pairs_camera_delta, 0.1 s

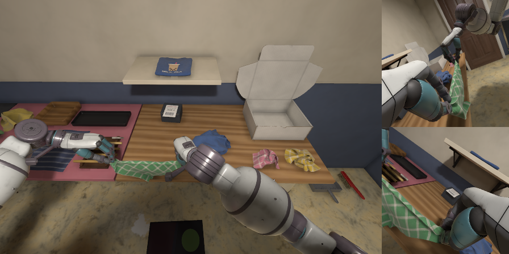R -38 133 693, -10 56 82, -28 -81 52, 0, tips 20 48 154, 31 62 155, 5 61 155. L -333 130 693, 39 66 64, -89 46 6, 0, tips 23 -52 153, 30 -71 154, 6 -61 155. Base. Head 0 43. Camera 1504, 0 -73 -68

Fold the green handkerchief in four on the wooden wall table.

R: position x=+0 y=+2 z=+29 rotation rx=+2.5 ry=+0.0 rz=+0.0 thumb thumb_x=+3 thumb_y=+16 thumb_z=-5 index index_x=-1 index_y=-11 index_z=-4 middle middle_x=+1 middle_y=-4 middle_z=-2 | L: position x=-1 y=+2 z=+28 rotation rx=-0.1 ry=+0.0 rz=+0.1 thumb thumb_x=+0 thumb_y=-14 thumb_z=-5 index index_x=-1 index_y=+8 index_z=-3 middle middle_x=+1 middle_y=+5 middle_z=-3 | base forward=+0 left=+0 turn_left=+0.0 | head pan=-0.1 tilt=+0.0
